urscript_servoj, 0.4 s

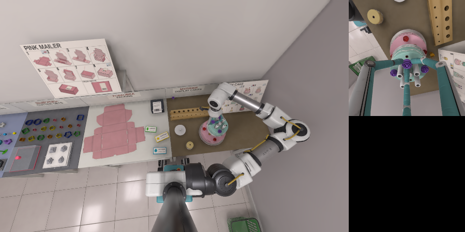R joints 110 65 -104 118 -86 100 -82, 386 -294 259, -5 -19 -98, 70 -70 10, 19, tips 0 -16 198, 14 9 199, -13 8 199. Torso joints 409. Base. Camera 47 -11 1112, 42 -1 -91, -3 -100 0
servoj([1.9137, 1.1308, -1.8133, 2.0676, -1.5033, 1.7367, -1.4362])
rq_move(227)
set_thumb([0.000, -0.016, 0.198])
set_index([0.014, 0.009, 0.199])
set_middle([-0.013, 0.008, 0.199])
set_torso([0.409])
set_base([0.000, 0.000, 0.0000])

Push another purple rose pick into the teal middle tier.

servoj([1.8909, 1.1632, -1.8141, 2.0766, -1.5154, 1.6938, -1.4554])
rq_move(249)
set_thumb([0.000, 0.003, 0.191])
set_index([-0.013, -0.007, 0.187])
set_middle([0.014, -0.008, 0.187])
set_base([0.000, 0.000, 0.0002])
